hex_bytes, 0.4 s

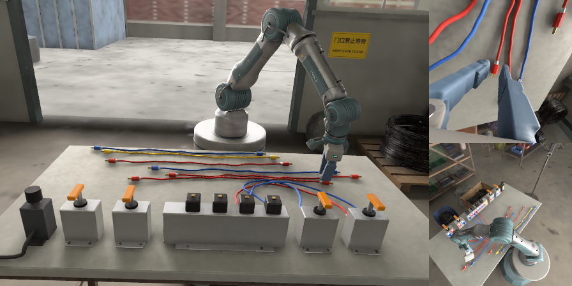R 401 521 968, 5 96 27, 17 -28 94, 22. Base. Camera 1369, 2 40 91, 100 -4 0

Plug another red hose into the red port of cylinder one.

8007FF8548138197DAC1D800800800
